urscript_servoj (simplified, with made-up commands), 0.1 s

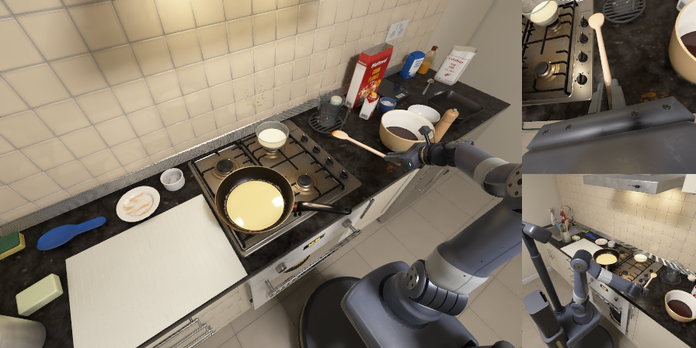R joints 49 16 103 57 50 83, 450 -236 133, 73 13 -67, 22 -98 4, 12. Torso joints 467. Base. Camera 137 483 792, 56 -29 -78, -47 -88 -1
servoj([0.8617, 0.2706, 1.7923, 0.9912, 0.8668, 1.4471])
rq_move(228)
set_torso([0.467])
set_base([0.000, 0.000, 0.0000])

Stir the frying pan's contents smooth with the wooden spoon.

servoj([0.9480, 0.3944, 1.7734, 1.1635, 0.8532, 1.2812])
rq_move(255)
set_base([0.000, 0.000, -0.0001])
